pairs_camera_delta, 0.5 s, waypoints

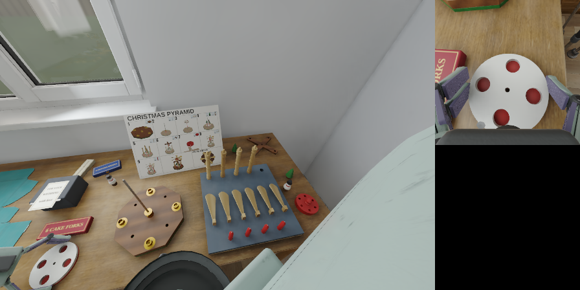R -503 371 459, 61 40 68, 26 70 -66, 112. Base. Head -35 43. Camera 598, 0 -73 -68

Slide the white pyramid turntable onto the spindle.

position x=+2 y=-15 z=-11 rotation rx=+0.4 ry=+0.1 rz=+0.5 grip=-10 | base forward=+0 left=+0 turn_left=+0.0
